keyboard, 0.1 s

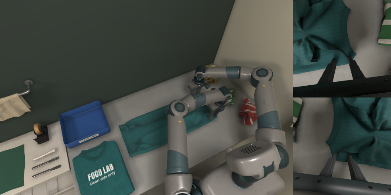R 329 1094 842, 0 100 0, -91 0 -42, 42. L 430 1095 658, 0 100 0, 91 0 42, 42. Base. Camera 1119, -3 79 61, 100 4 0

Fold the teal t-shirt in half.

R> f3 L> f2 s1
